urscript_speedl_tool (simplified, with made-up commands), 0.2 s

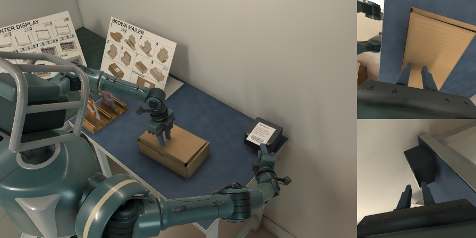R 278 1074 863, 8 19 98, -16 97 -18, 26. L -98 1044 903, 9 99 -6, 59 0 81, 28. Base. Camera 1158, -3 72 70, 100 4 0

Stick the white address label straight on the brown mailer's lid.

right: speedl(in_tool([0.001, 0.003, 0.064, 0.00, 0.00, 0.00]), a=5)
right: rq_move(216)
left: speedl(in_tool([-0.006, -0.005, 0.067, 0.00, 0.00, 0.00]), a=5)
left: rq_move(190)
set_base([0.000, 0.000, 0.00])
